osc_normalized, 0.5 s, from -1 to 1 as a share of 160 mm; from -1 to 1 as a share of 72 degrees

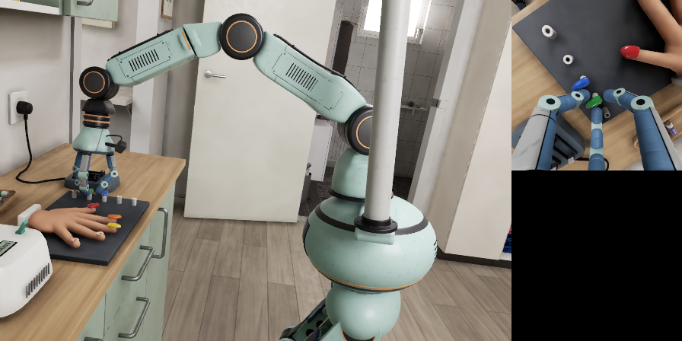R 570 277 38, -6 17 -98, 69 72 9, 25, tips 0 -21 147, 17 10 146, -18 11 147. Camera -67 1116 431, 26 -92 -28, -94 -30 14

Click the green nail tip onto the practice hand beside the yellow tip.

[0.000, -0.001, -0.002, 0.000, 0.000, 0.000, 0.81, 0.000, 0.041, -0.002, -0.030, -0.016, -0.002, 0.041, -0.024, 0.001]
